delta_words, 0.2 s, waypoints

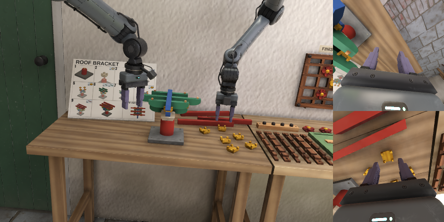R 300 442 1268, 0 100 0, 99 0 -15, 53. L -106 326 1030, -2 100 3, -77 0 -64, 53. Base. Camera 508, 2 32 95, 100 -7 0

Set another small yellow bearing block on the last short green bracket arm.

R down 7 away 8 ccw 2 L left 6 down 26 near 7 tipnear 1 ccw 5 tipright 1 B500500500
